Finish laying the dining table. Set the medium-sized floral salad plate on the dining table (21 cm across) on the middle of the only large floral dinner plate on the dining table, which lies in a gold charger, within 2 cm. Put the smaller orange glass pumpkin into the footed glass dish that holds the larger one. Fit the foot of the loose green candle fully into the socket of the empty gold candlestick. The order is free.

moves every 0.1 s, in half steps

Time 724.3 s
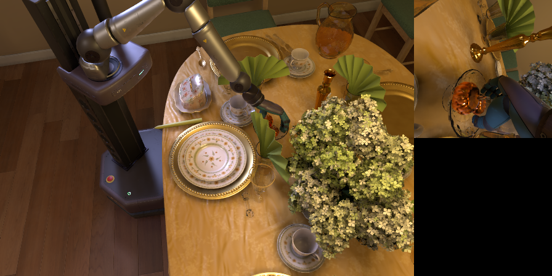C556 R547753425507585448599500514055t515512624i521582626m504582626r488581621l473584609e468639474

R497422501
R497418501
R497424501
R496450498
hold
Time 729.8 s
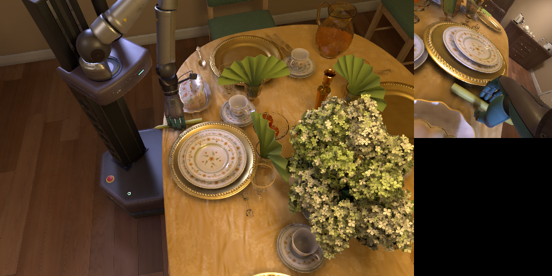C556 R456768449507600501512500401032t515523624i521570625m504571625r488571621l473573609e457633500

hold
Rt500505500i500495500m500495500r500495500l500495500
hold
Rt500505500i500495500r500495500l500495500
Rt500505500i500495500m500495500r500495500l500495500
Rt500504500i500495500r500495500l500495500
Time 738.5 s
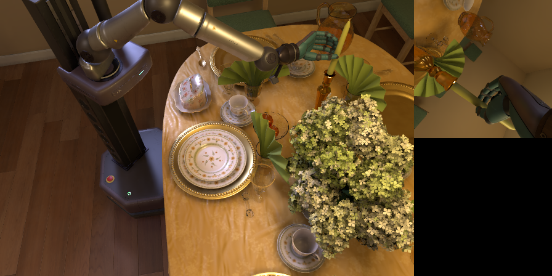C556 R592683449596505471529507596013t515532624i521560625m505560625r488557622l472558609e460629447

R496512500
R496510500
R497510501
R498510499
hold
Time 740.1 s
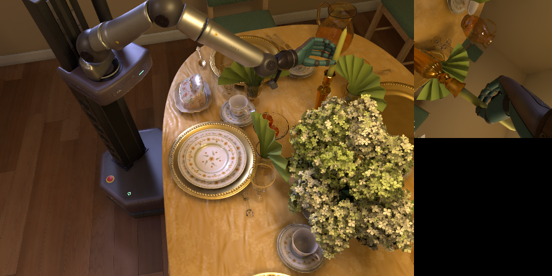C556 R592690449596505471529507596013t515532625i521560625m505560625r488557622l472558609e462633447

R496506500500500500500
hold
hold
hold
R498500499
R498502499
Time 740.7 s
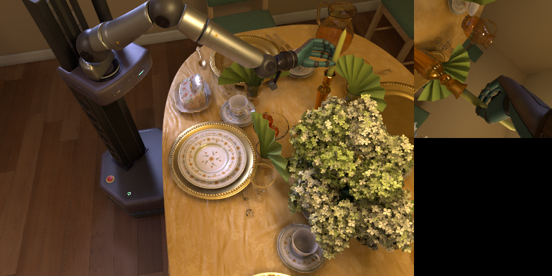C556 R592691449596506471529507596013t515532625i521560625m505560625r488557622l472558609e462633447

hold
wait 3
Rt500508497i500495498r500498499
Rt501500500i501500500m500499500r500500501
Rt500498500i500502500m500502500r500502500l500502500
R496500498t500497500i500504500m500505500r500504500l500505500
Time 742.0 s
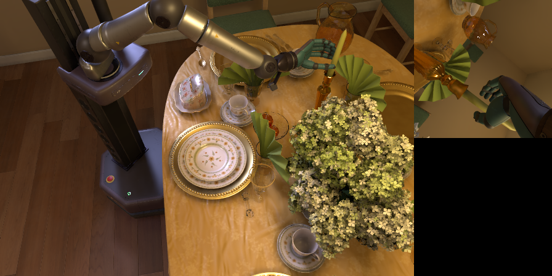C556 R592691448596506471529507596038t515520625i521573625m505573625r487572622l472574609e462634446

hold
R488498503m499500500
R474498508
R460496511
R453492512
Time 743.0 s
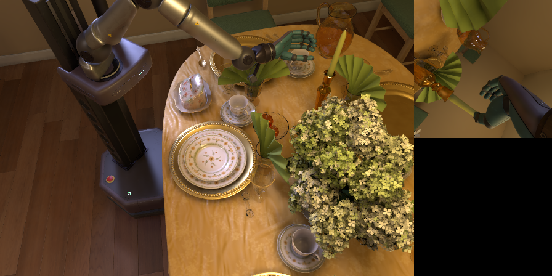C556 R573685455596505471529507596038t515520625i521573625m504573625r487574621l472575609e452619449

R435466517
R455476513
hold
R490494502
hold
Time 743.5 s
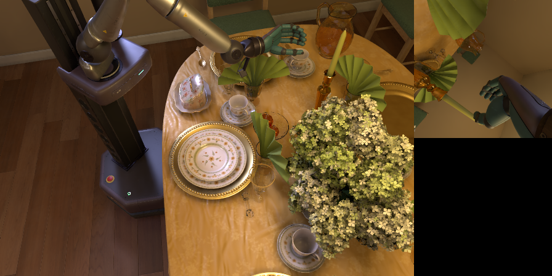C556 R566681457596506471529507596038t515520625i521573625m504573625r487574621l472575609e445612451

hold
hold
hold
hold
hold
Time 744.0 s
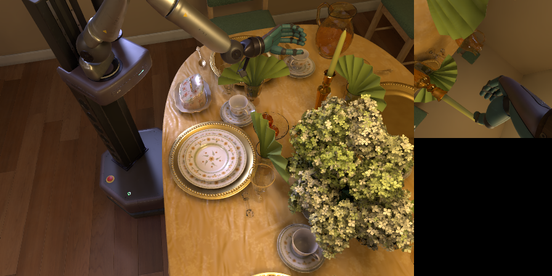C556 R566681457596506471529507596038t515520625i521573625m504573625r487574621l472575609e445612451

hold
hold
hold
hold
hold
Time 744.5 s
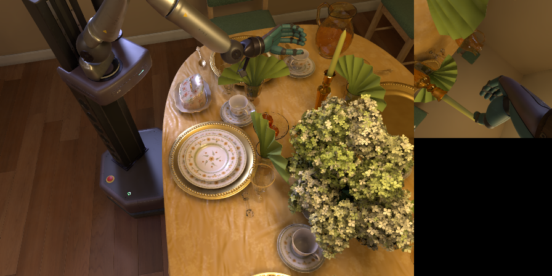C556 R566681457596506471529507596038t515520625i521573625m504573625r487574621l472575609e445612451

done
